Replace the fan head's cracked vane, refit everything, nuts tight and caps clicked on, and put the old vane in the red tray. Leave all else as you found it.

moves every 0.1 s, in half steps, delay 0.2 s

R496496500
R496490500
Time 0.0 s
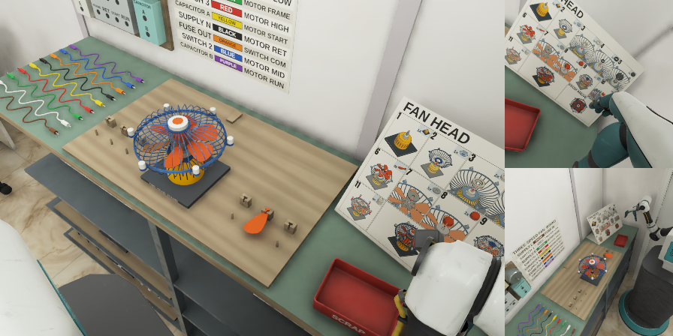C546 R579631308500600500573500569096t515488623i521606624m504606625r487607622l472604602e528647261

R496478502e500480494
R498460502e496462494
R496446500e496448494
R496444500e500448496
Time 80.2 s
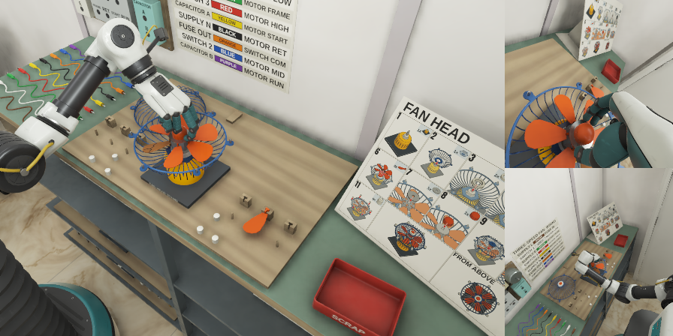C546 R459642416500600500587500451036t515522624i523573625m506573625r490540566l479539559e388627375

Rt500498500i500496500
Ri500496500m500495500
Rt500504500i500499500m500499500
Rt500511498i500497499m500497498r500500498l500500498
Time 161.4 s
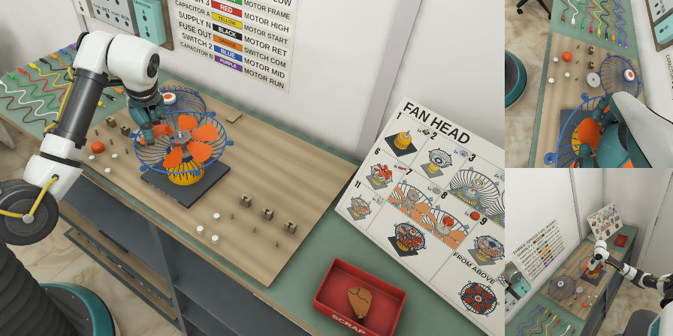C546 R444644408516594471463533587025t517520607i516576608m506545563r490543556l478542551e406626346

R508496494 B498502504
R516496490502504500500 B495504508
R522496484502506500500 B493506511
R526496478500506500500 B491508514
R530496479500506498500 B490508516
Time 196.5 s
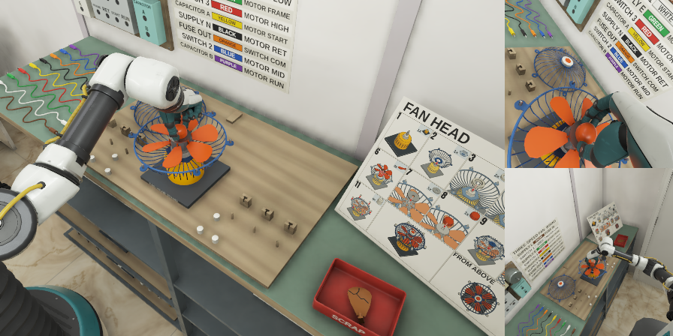C546 R459642415499600500532500595026t514527624i524568625m506569625r490540560l479539554e411611326

R498494500498602498500
R498494500498610498500
R498494498498612498500t502514496m500493498r499501499l500501499
R498494498498614498500
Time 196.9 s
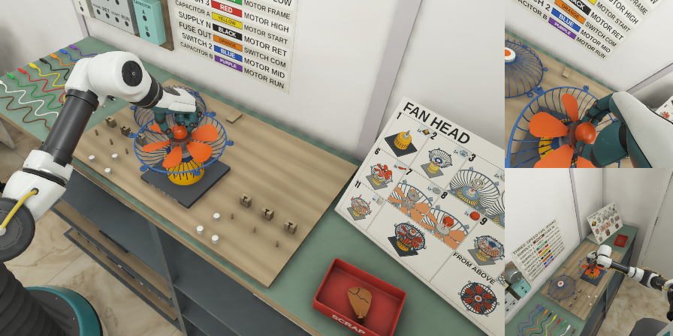C546 R459642416499600501588500548026t516527624i524568626m506569624r491540558l479540552e399625341

R498494498498614500500t501514496m500494498
R498494498498600500500t500507498i499496499m500497499
R496494496496576498500t499500500i500501500m500501500r501500500l500499500
R496494496496546498500t500498500i500503500m500503500
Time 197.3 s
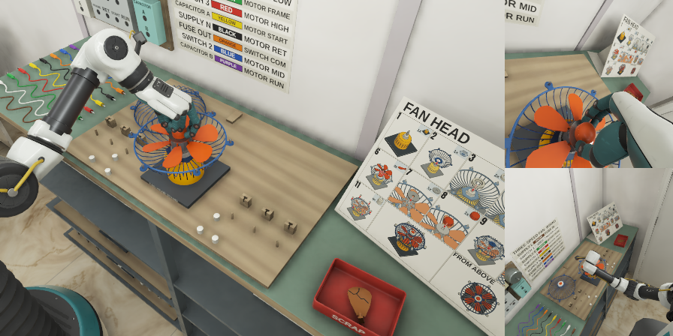C546 R459642416500600501595501470027t517527624i524568625m506569624r490541557l478541552e389627366

R496494496498520500500t500497500i500505500m500505500
Rt500497500i500504500
Rm500501500
hold
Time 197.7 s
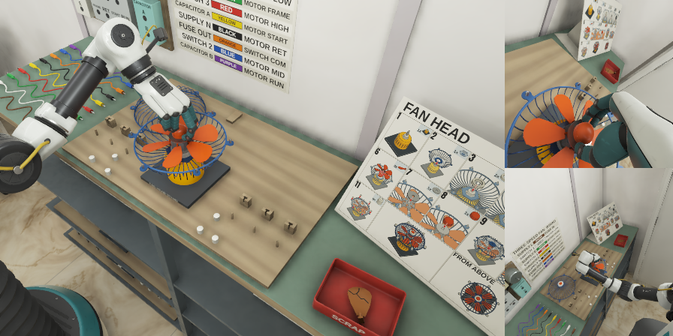C546 R459642415500600500587500451035t517523624i524573626m506573625r491541557l478540552e388624371

R498496502500484500500t500498500i500501500r499499502l500500502
R498496502500462500500t499498500m500501501r499499504l501499503
R498498498500434500500
R498496498502408500500r500500506l501499505
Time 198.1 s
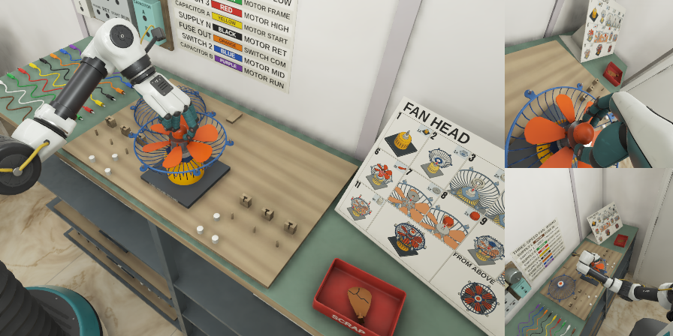C546 R459642416500600499593500462037t516521624i524574626m506573625r490540559l478540553e388626369

R498494500502392500500
R498494502500386500500
R498496502500386500500r500500502l500500502
R496496502502390500500
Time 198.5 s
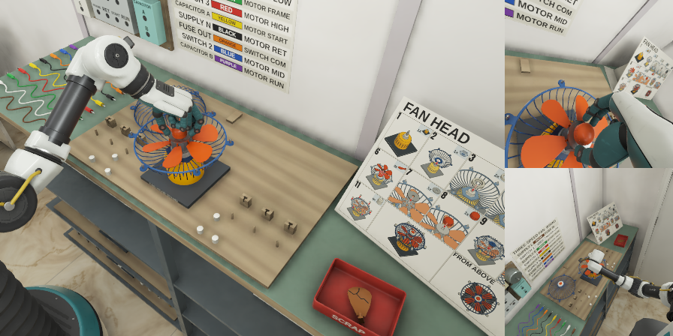C546 R460642416500600499594500535039t516520624i524574626m506574625r490540565l479539558e396627347

R494494502502396502500
R496494500502404502500
R498496500502410502500
R498496502502412502500
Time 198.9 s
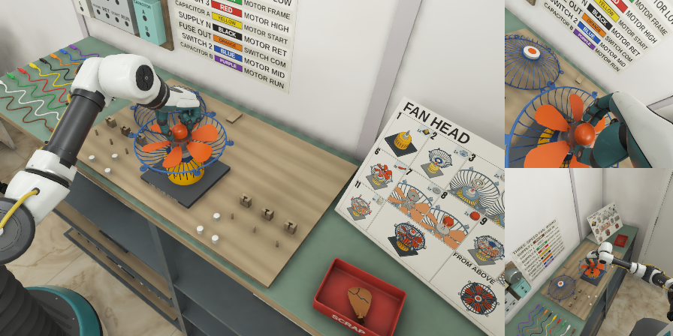C546 R459642416501600499542501591039t516520624i524574626m506574625r490540566l479539559e409614328

R498496502502412502500
R500496500502412502500t499505500i500494500m500495500
R500496500502410500500
R498494502500408500500t500505500i500494500m500495500
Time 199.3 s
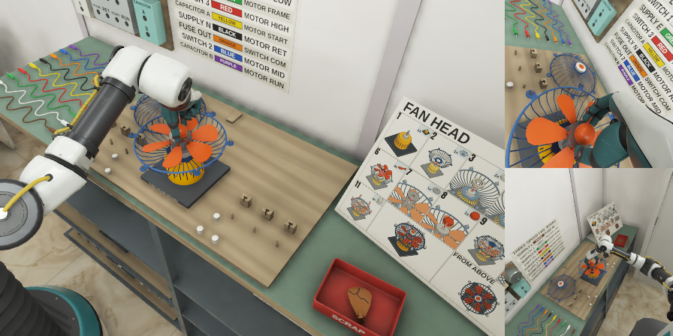C546 R460642416500600499479501598037t515521624i524573626m506573626r490540566l479539559e414608336

R496494502500422500500t500504500i500499500m500495500
R494494500500442500500t500501500m500494500
R494496498500488500500i500498500m500499500
R496496498498536500500t500508498i499495499m500498498r500500499
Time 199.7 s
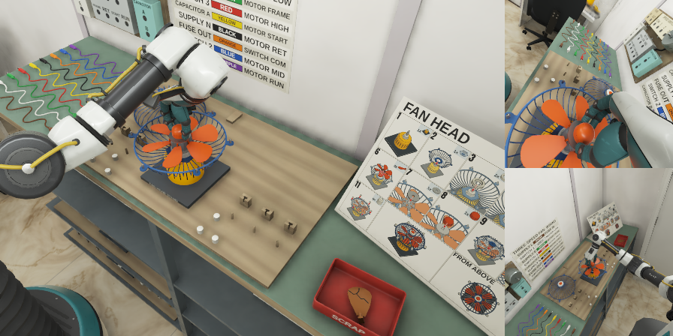C546 R460642416500600501430499571029t516524625i524569626m506567626r490540566l479539559e415603356

R498496494498570498500t500516496i499492498m500496497r500500497l501500498
R498496496500586498500t502520495i499491498m500493497
R496496498502590500500t503517495i499490497m500492497r500500497l501500497
R496496500502588500500m500491497r500500497l501500497
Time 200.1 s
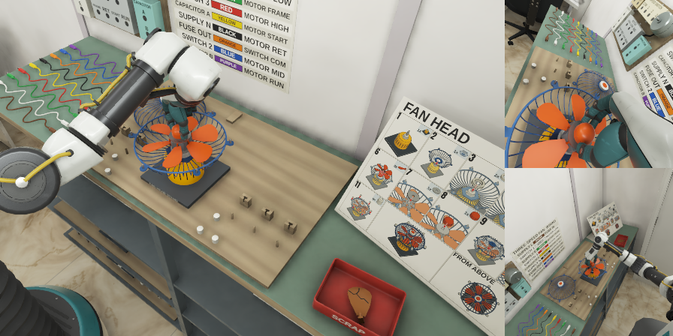C546 R460642416500600499465501594026t513526624i524568626m506567625r490540564l479539558e414608340

R494494502502588498500t505516496
R494494502500588498500r500500497l500500498
R496494502500590500500t505517496r500500497l500500498
R496494502500594500500
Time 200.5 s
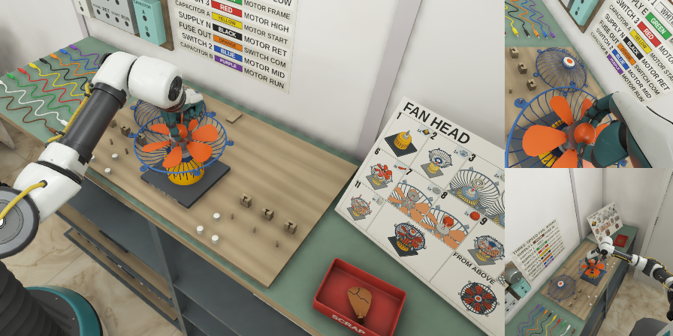C546 R460642416500600500529500596026t514526624i524567625m506567625r490540561l479539555e411612327

R496494502500600498500r500501498l500501498
R496494502500606498500
R496494502500612498500
R496494502498614498500t505517496r499501499l500501499
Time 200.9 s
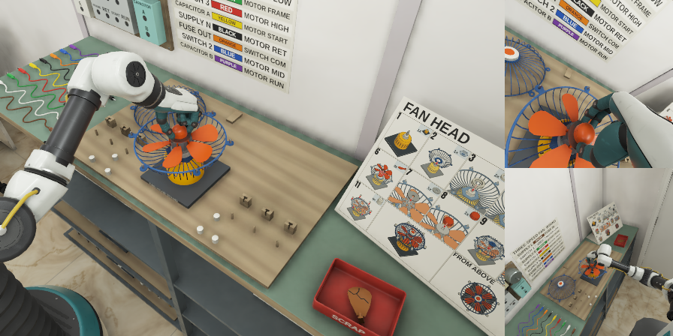C546 R460642416499600500586501551026t514526624i525567625m506566625r490540558l479540553e399625340

R496494502498616498500
R496494502498604498500t502510498i499495499m500496499r500501499
R496494502498582498500t500501500i500499500m500499500r501500500l500499500
R498494502498542498500t499498500i500502500m500502500r501499501l500499501
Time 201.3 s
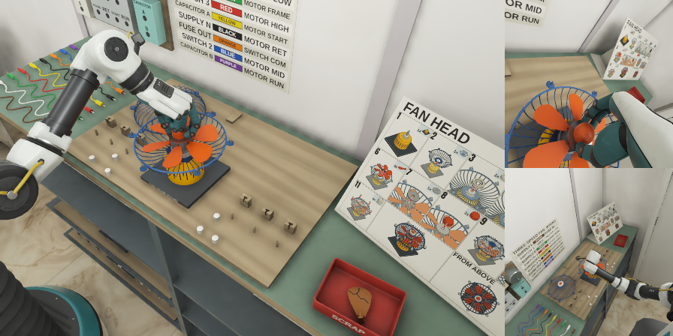C546 R459642416500600501596501474026t515526624i525567625m506566625r490541557l478541552e389627365

R498494502498492500500t500496500i500504500m500504500r500499501
R498494500500448500500t501495500i500506500m500506500r500499502l501500502
R498496498500414500500i499505500m500506500r499500504l501500503
R498496498500394500500m500504500r500499504l501499503
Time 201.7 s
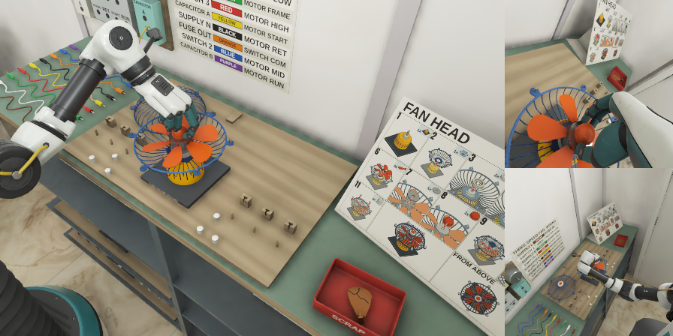C546 R460642416500600500596500473034t514522625i525571625m506571625r491540558l478540553e389627366

R498494498500388500500m500501500r500500502l500498503
R496494498502388500500r500501504l500499503
R496496500502390500500r500501504l500500502
R496496502502396500500
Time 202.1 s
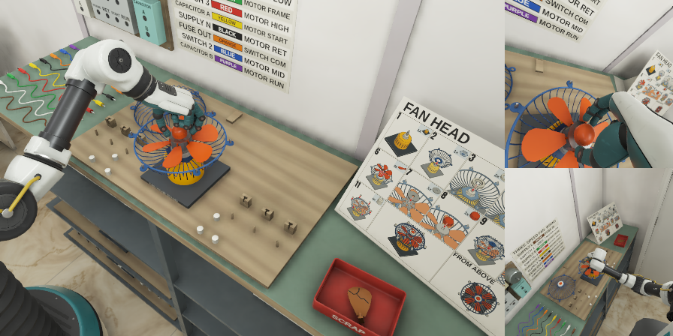C546 R460642416500600499586500551040t515519625i524574625m506574625r491540562l479538557e399625341

R496496502502402500500l500500501
R498496500502408502500l500500501
R500494500502410502500
R500494500502414500500l500501501
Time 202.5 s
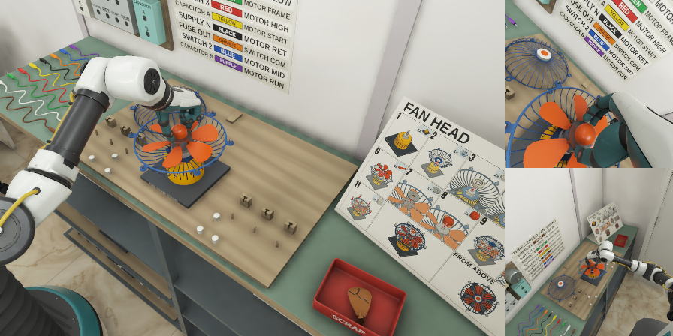C546 R459642416500600499530501595040t515519625i524574625m506574625r491541566l479538559e411612328

R500496500500412500500t500506500i500495500m500495500
R500496500500410502500
R498496502502408502500i500495500m500495500
R496496502502418500500t500505500i500495500m500495500
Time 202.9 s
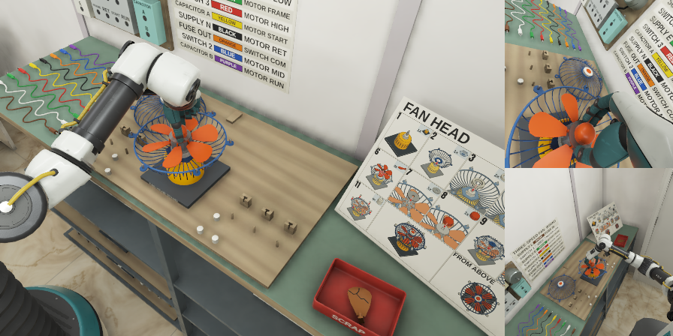C546 R460642416500600499466501594032t515523625i524571625m506571625r491541566l478539559e414608340

R496496500500436500500t500500499i500499500m500495500
R496494498498480498500t500501500m500495500
R496496498498526498500t500507498i500497499m500498499
R498496496498564498500t500516497i499493499m500496498r499500498l501500498
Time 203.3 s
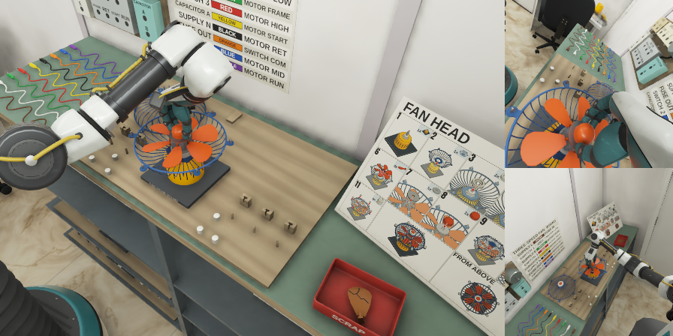C546 R460642416500600500430499571030t516523625i524569626m506566626r491541566l478539559e415603356

R498496494500584500500t501520495i499491498m499495497r499500497
R496496498502590500500t503519495m499492497l501500497
R496494500502590500500i499490497r500500497
R496494502500588498500m500491497r500500497l501500497
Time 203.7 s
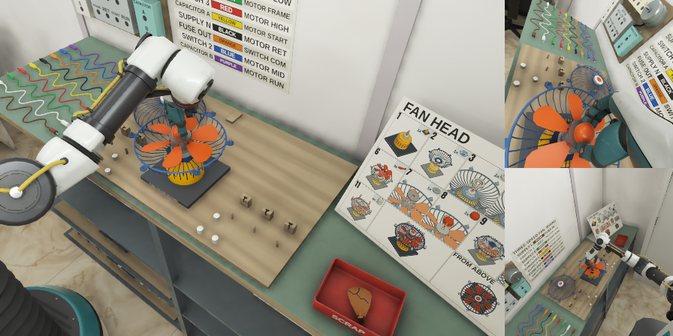C546 R460642416500600500477500597026t513526624i524568626m506567625r490540563l479539557e414608336

R496494502500588498500
R496494502502592498500t504517496r500500497l500500498
R496494502502594498500i498491498l500500498
R496494502500600498500
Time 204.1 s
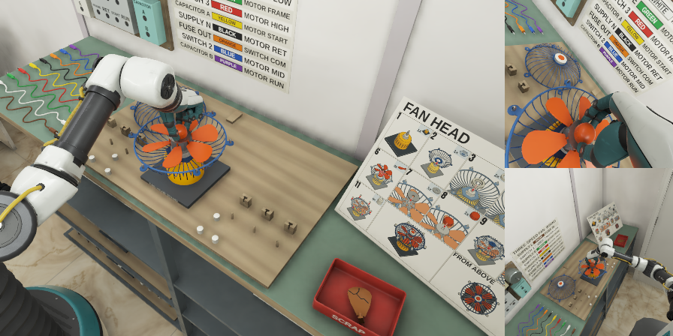C546 R460642416500600500542500591026t513526624i524567625m506567625r490540560l479539555e409613328

R496494502500608500500t505517495r500501498l500501498
R498494502500610498500
R498494502498614498500
R496494502498614500500m500493497r500501499l500501499
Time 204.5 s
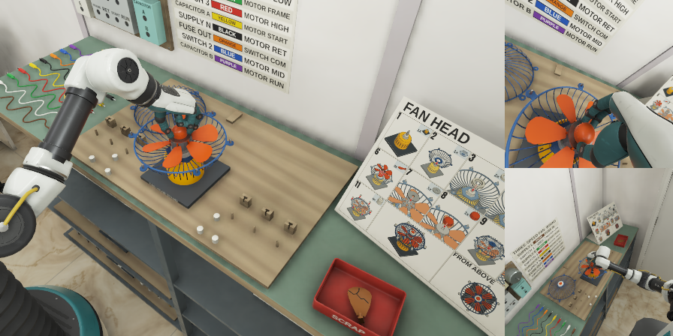C546 R460642416499600501593500536026t515526624i524568625m506566625r490541558l478540552e396627345

R496494502498606500500t502512497i499494498m500495498
R498494502498586498500t500503500i500498500m500499500
R498494502498554498500t500498500i500502500m500501500r500499501l500499501
R498494502498504498500t501496500i500504500m500503500
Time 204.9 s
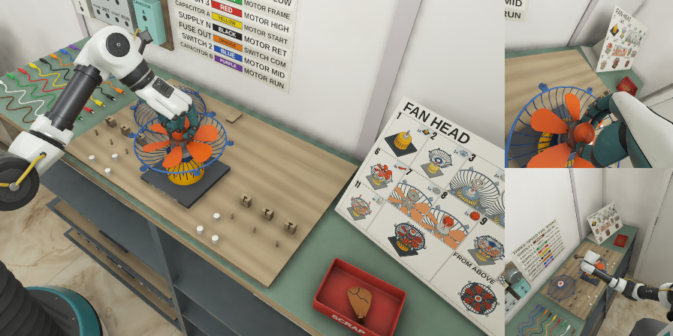C546 R460642416499600501593501463027t514525624i524568625m506567625r490542557l478541551e389626368

R498494500498456500500t502494500i500506500m500506500
R498494498500418500500m500506500r500500502l500500502
R498496498500398500500t500498500r500501504l501499505
R496496498500388498500r500500505
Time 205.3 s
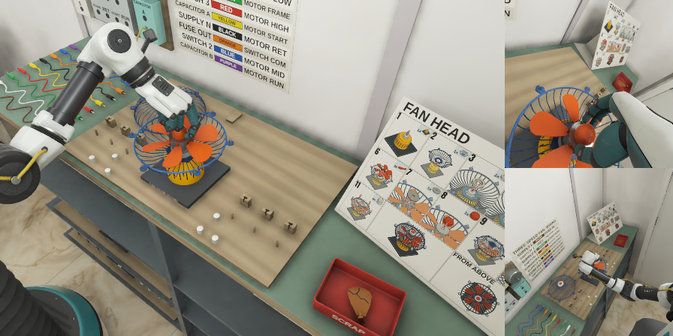C546 R460642416500600500599500487038t515520625i524573626m506573626r490541558l478540553e390628362

R496496498502388500500m500500499l500500503
R496496500502390500500m500499500l500500502
R496494500502394502500r500500502
R496494502502402502500l501500502
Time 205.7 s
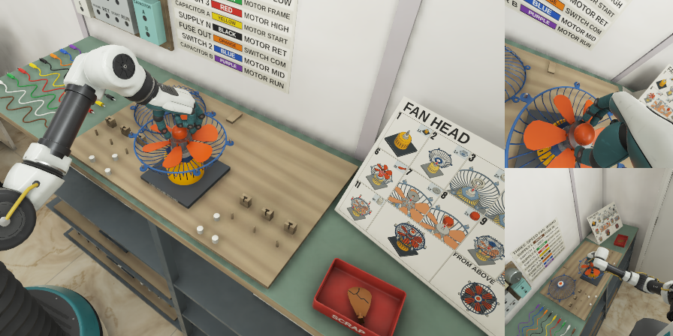C546 R460642416501600499577500564040t515520624i524574626m506574625r490541563l478539557e402623336

R498494502502406500500r500500502
R500496500502410500500r500500502
R500496500502412502500
R500496500500414502500t500505500i500494500m500494500
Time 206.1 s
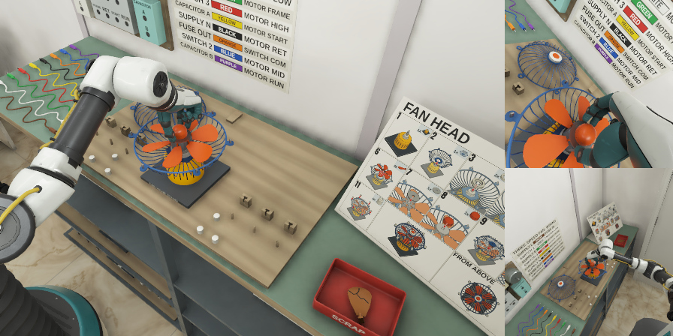C546 R459642416501600499517501599039t515520624i524574626m506574626r490541565l479539559e412611328

R500496500500412500500
R500496502500408500500t500505500i500494500m500494500
R498496502500416500500t500505500i500494500m500499500
R494496500500430500500i499498500
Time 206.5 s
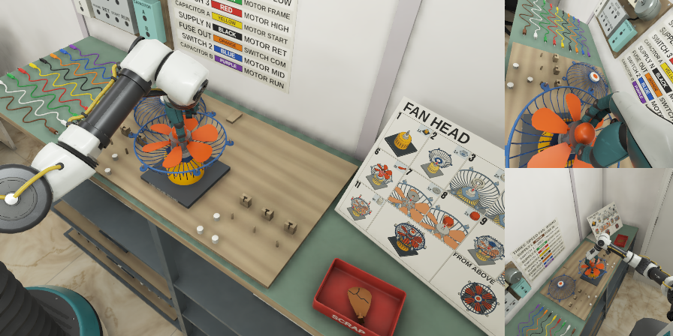C546 R460642416501600500453501588030t515524625i524570626m506569626r490541566l479539559e415607345

R494494498500454500500t500505499i499497499m500497499
R496494498500480500500t500512497i499494498m500494498r500500497l500500498
Rt500518495i499492498m500491497
Rl501500497
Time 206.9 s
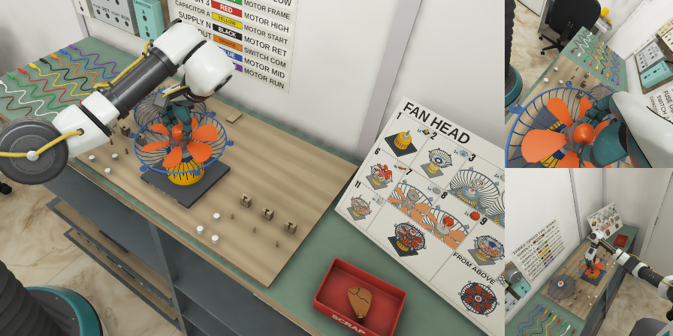C546 R460642416499600501425499566028t516524625i524567625m506567625r490541566l479539559e415602359

Rt499519495i499491498m500491497r500500497
Rl501500498
Rr500500497l500500498
R496492498
Rt499518495i499492498r500500497l500500498
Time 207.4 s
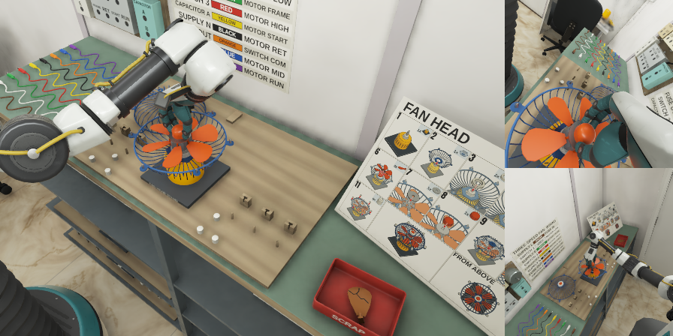C546 R460642416500600500425500566026t516525625i524566625m506566625r490540561l479539556e415602359

hold
Rr500501497l500501498
hold
R496492498500506500500
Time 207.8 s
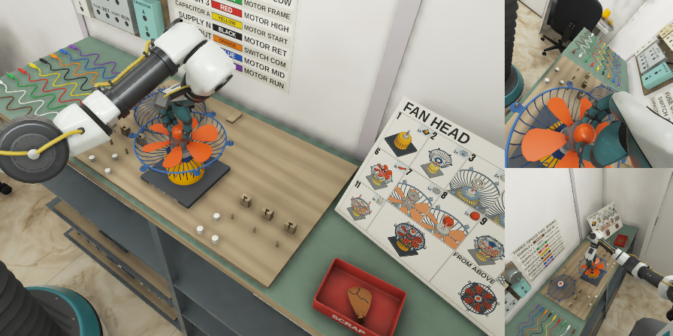C546 R460642416500600500425500566026t516525625i524566625m506566625r491540558l479540553e415602359

R496492498500526500500t499519495r499501499l500501499
R498492498500548498500
R498492498500570498500
R498492498500588498500t501518495r500501499l500501499
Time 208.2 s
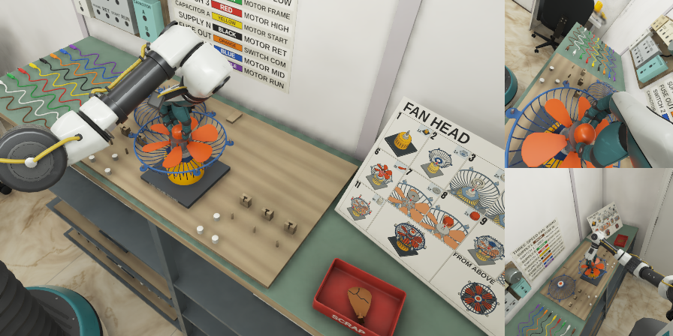C546 R460642416500600500439500579026t514525625i525566626m506567626r490542557l478541552e415605351

R498492498500592500500
R498492500502588500500
R498492500502588498500
R496492500500590498500
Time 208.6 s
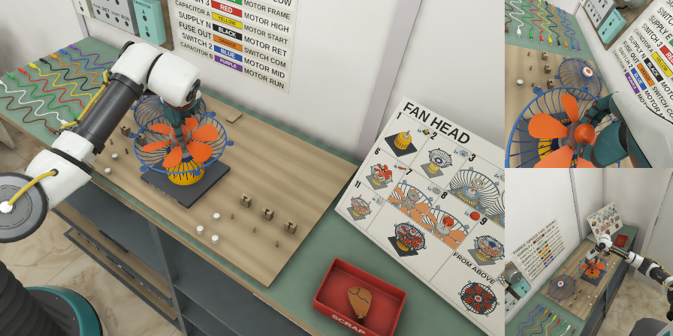C546 R460642416499600500498500600026t514526625i525566626m506567626r490543556l478542551e413609331

R496492500500590500500t503518495
R498492500500594500500
R498492500500602500500
R498492500498608498500
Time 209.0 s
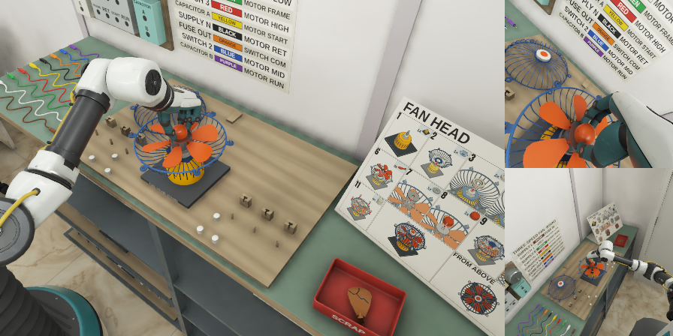C546 R460642416500600500561500579026t514526625i525566626m506567626r490543556l478542551e406618330

R498492500498610498500
R496492500498614500500
R498492500498614500500
R496492500498600500500t501509498i499496499m500495499
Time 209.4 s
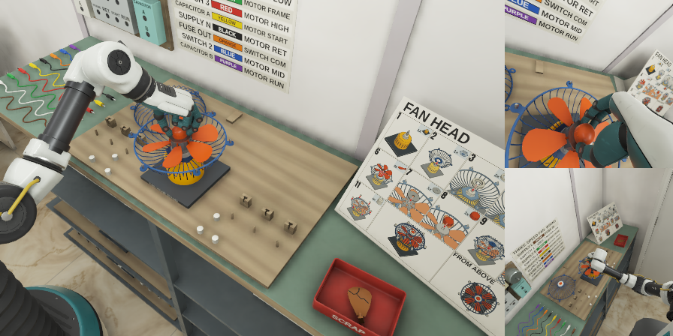C546 R460642416500600501600500510026t515525625i525566626m506567626r490543556l478542551e392629354

R496492498498578500500t501500500i500501500m500500501
R496492498t501498500i500502500m500502500
R496492500498488502500t501496500i500504500m500504499
R496496498498442502500t500494500i500508500m500507499r500499502l500499501
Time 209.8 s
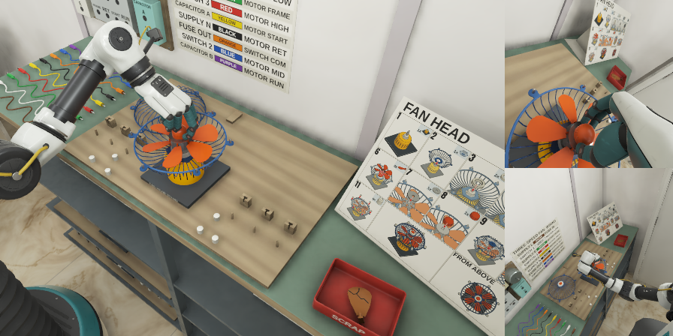C546 R460641416501600501590500456030t515523625i525568626m506568627r490543556l478542551e388625370

R496498498500410500500t500496500i499506500m500506499r500497503l501498505
R498498498500392500500t500498500m500503500r500498506l500499503
R498498500500388500500t500501500i499500500r500499504l501498506
R496498500500386500500
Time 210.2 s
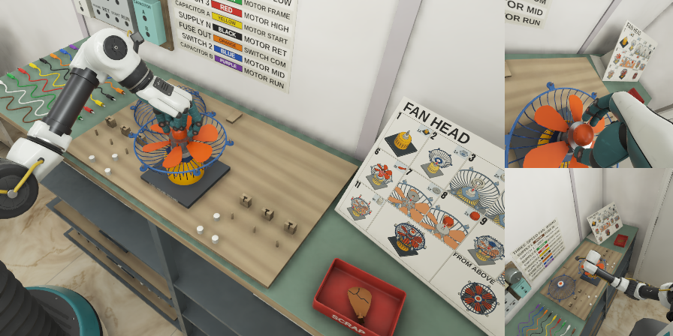C546 R460641416500600500599500512041t515519625i524574626m506575625r490540559l478540554e393628354

R494498500500388502500r500500502
R494496500502394502500r500500502l500500502
R494496502502402502500r500500502
R496498500502408502500r500500502
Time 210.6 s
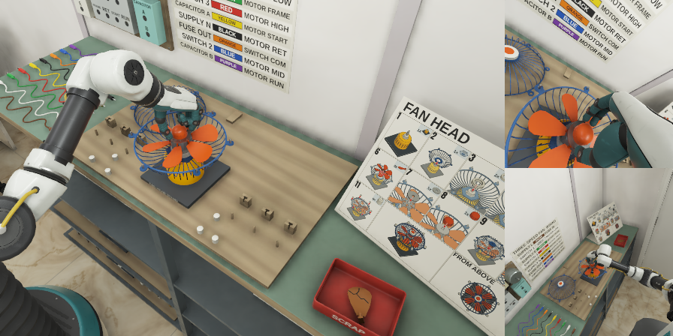C546 R460641416501600499559500581039t515520625i524574626m506574625r490540563l479539558e406618330

R498496502502410502500r500500502
R500496500502412502500r500500502
R500496500500414502500t500506500i500494500m500495500
R498498500500412500500
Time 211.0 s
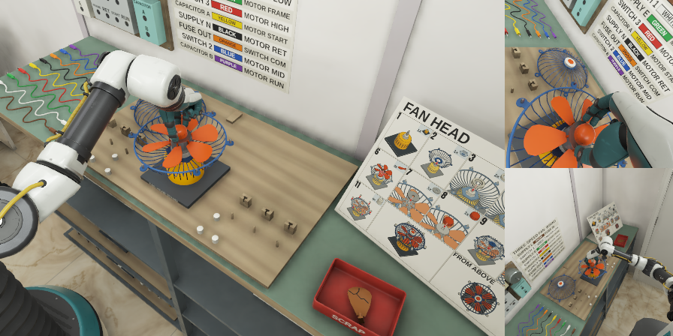C546 R460641416500600500496501600039t515520625i524574626m506574625r490540565l478539559e413609331

R496498502500408500500t500506500i500494500m500495500
R496496502500418500500t500506500i500498500m500494500
R496494500500440502500t500503499i500497499m500499499
R496494498500484500500t500510497i500495498m500497498r500500499l500500499
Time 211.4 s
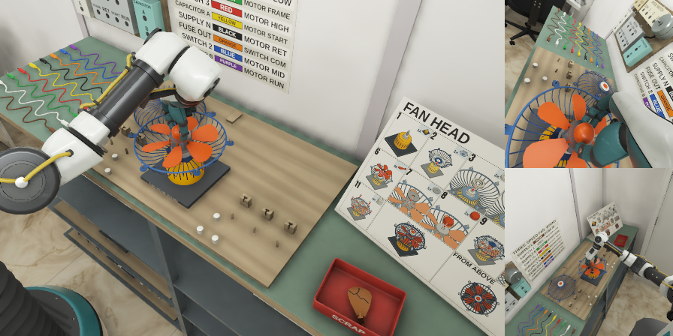C546 R460642416500600500442500582030t516524625i524569626m506569626r490540566l479539559e415606347

R496496498500530498500t500517495i499492498m500495497r500500497l501500497
R496496496500566498500m500494498
R496496498500586500500t501514497i499495499m500496499r500500497
R496496498500590500500i499493499m500495499r500500497l501500498
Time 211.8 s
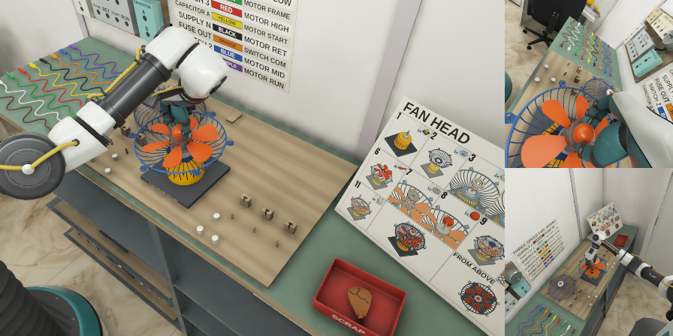C546 R460642416500600500449500586027t515526624i524568625m506568624r490540563l479539557e415606346

R496496500500588500500t503515496m500494498l500500498
R496496502502588500500t503517495i499491497m500492497r500500497l500500498
R496496502502588498500i498491497r500500497l500500498
R496496502500590498500t504518495l500501498
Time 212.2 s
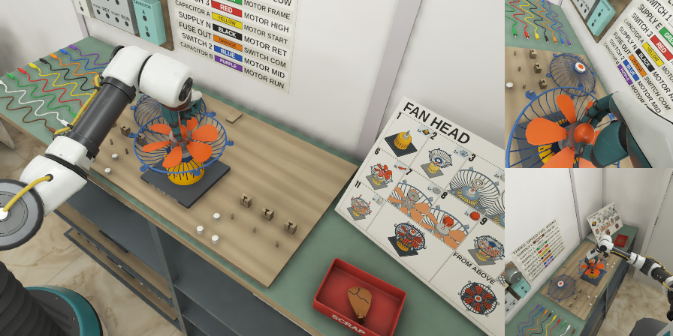C546 R460642416499600500512500599027t514526624i524568626m506568625r490540560l479539555e413610329

R496496502500594500500i498492498r500501498l500501498
R498494502500600500500
R498494500500606498500
R498496500498610498500r499501499l500501499
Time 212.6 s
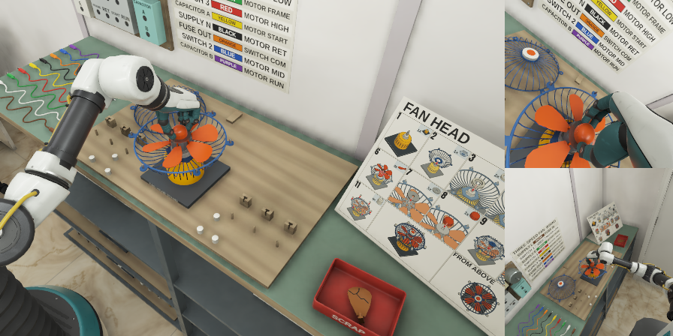C546 R459642416499600501572500569027t514526624i524568625m506568624r491540558l479540552e404621333

R498496502498614498500
R498494502498616500500
R498494500496604500500t502511498i499495499m500496499
R498494500496584500500t501502500i500499500m500499500
